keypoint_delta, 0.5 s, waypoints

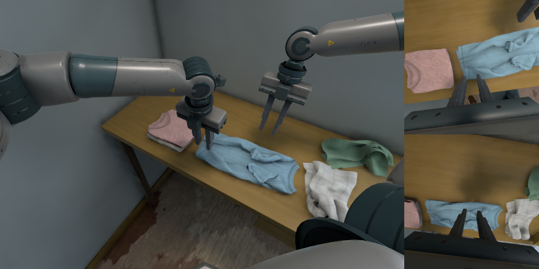R 216 471 438, -11 98 -18, 86 1 -52, 31. L 6 497 398, 7 99 11, 86 0 -51, 30. Base. Head -24 49. Camera 1418, 0 75 66, 100 0 0

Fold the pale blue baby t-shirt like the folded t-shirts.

R365543570487494478487494478 L481524482518492532518492532 B500500500 E500500
